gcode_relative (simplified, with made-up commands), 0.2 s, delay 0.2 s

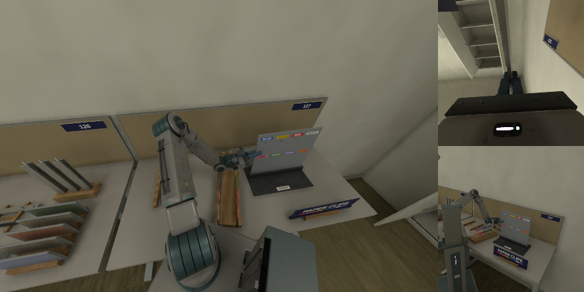R -53 -522 230, -83 -49 25, 51 -86 0, 6. Base. Head -69 43. Camera -48 72 787, 26 -69 -68, -94 -35 0

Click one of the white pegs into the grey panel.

G91 G1 X0.0 Y0.0 Z0.0 A0.0 B0.0 C0.0 S20.8
